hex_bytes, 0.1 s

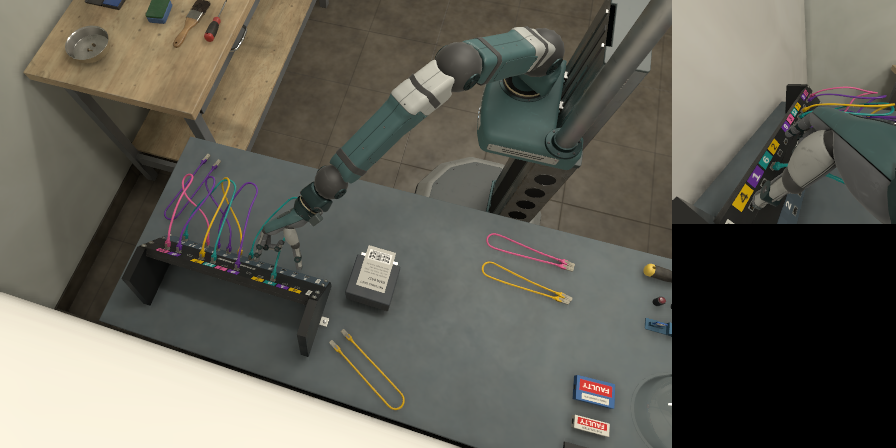R -195 1054 337, -11 66 -74, -98 7 21, 64, tips 15 -7 124, 15 101 125, 6 44 74. Base. Camera 2090, -5 93 38, 100 5 0

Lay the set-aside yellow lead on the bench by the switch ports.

8008008008008008003FC800800800800800800800800800800800800
